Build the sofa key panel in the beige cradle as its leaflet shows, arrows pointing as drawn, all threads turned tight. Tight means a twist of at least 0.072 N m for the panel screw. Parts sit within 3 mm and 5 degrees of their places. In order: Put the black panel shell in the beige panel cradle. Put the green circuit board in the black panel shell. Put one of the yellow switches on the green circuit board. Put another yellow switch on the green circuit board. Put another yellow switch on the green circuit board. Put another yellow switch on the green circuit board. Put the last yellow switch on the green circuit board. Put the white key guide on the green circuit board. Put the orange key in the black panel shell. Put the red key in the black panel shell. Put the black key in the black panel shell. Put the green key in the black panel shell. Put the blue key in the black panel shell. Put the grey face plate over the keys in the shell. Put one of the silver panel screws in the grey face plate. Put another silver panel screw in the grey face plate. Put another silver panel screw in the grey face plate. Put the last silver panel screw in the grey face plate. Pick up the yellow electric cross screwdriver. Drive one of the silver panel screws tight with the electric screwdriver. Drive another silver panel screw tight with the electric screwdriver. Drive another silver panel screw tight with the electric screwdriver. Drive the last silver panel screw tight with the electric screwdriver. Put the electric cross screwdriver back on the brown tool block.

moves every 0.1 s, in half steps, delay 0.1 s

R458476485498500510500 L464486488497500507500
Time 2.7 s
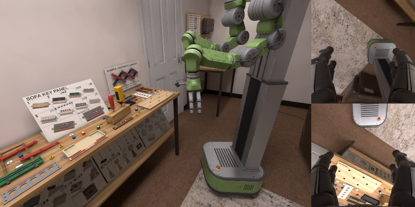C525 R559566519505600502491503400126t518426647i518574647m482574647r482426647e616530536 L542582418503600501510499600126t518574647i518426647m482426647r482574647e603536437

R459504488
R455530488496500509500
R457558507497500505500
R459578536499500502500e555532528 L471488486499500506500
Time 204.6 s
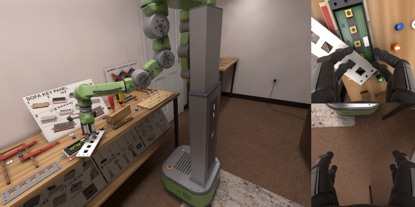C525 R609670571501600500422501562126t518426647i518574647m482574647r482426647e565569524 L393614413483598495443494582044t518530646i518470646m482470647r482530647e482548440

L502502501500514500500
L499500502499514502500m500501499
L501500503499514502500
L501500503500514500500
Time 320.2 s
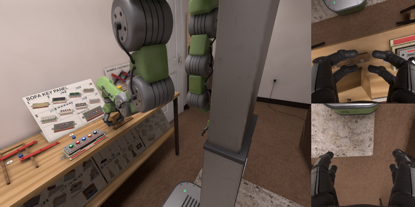C525 R592678464501600500423500563126t518426647i518574647m482574647r482426647e548576416 L427613435502600497419500441025t518524630i518483631m482482631r482518631e471555375

Lt500495500
Lt500500499i500502499m500503499r500497499
Lt500498498i500506497m500506497r500494497
L501506498t500499500i500501500m500501499r500499500
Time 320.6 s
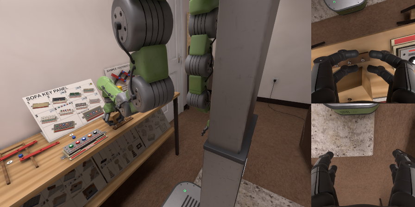C525 R592678464500600500423500563126t518426647i518574647m482574647r482426647e548576416 L427613436502600497419500441019t518519630i518484630m482484631r482516630e471555375

L501520498t500498501i500498501m500498501r500502501
L501534498
L501536498m500498501
L501530498
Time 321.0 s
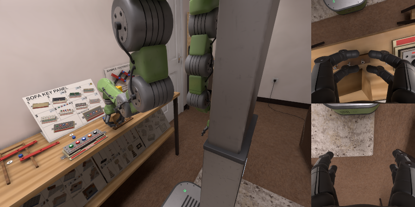C525 R592678464500600500423500563126t518426647i518574647m482574647r482426647e548576416 L427618436502600497419500441017t518517630i518484630m482483631r482516630e471557375

L500516500500500500500
hold
hold
L501502498t500497500i500503500m500503500r500497500
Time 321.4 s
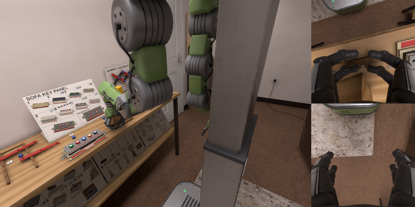C525 R592678464500600500423500563126t518426647i518574647m482574647r482426647e548576416 L427620436502600497419500441018t518517631i518483630m482483631r482517631e471557375

Lt500494500i500505500m500505500r500495500
hold
Lt500496500i500505500m500505500r500495500
Lt500497500i500505500m500505500r500495500
Lt500497500i500505500m500505500r500495500
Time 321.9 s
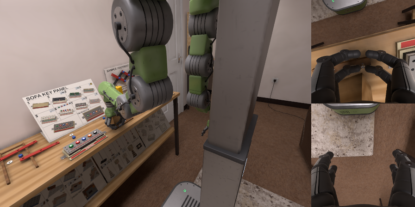C525 R592678464500600500423500563126t518426647i518574647m482574647r482426647e548576416 L427620436502600497419500441006t518511631i518488631m482489631r482511631e471557375

Lt500497500i500505500m500505500r500495500
Lt500496500i500505500m500500499r500500499
Lt500496500m500500499r500500499
Lt500500499i500501499m500503498r500497498
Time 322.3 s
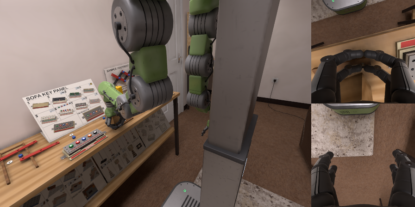C525 R592678464500600500423500563126t518426647i518574647m482574647r482426647e548576416 L427620436502600497419500441000t518507631i518494631m482490631r482510631e471557375

Lt500500498i500503498m500505498r500495498
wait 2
L501500498
L501498498
L500496500
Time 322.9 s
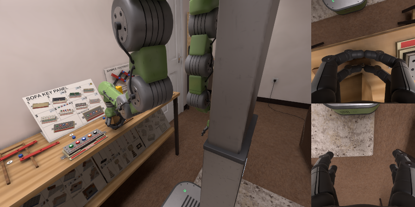C525 R592678464500600500423500563126t518426647i518574647m482574647r482426647e548576416 L427620436502600497419500441000t518508630i518495630m482490631r482509631e471557375

L500494500
L501492498
L501492498
L501488498
